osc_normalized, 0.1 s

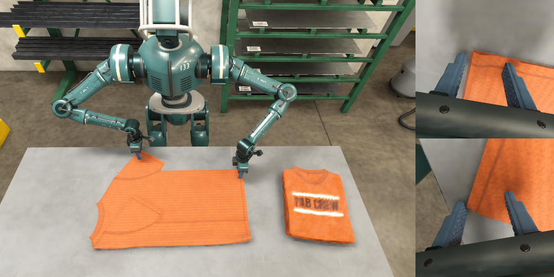R 228 -189 814, 1 1 -100, 100 2 1, 51. L 351 324 814, 1 0 -100, 100 1 1, 48. Base. Camera 1049 108 1974, -62 4 -79, 3 100 3

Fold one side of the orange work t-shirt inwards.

[0.000, -0.001, 0.004, 0.000, 0.000, 0.000, 0.07, 0.000, 0.000, 0.000, 0.000, 0.000, 0.000, 0.13, 0.000, 0.000, 0.000]
